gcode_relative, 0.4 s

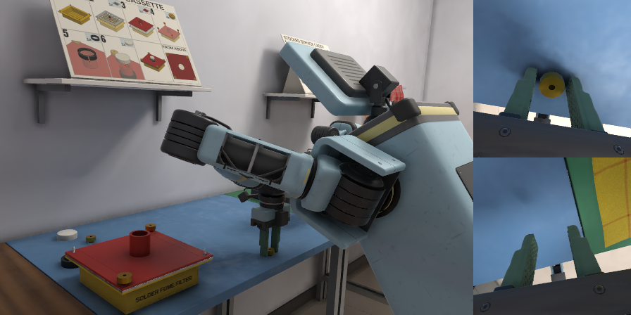R 397 -199 90, 0 -1 -100, -9 -100 1, 35. L 348 144 15, 0 0 -100, -1 -100 0, 35. Base. Camera -242 947 410, 66 -74 -15, -74 -67 4

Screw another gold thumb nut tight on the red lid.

T2 G91 G1 X0.0 Y-0.1 Z0.0 A0.5 B0.0 C-0.5 S30.3
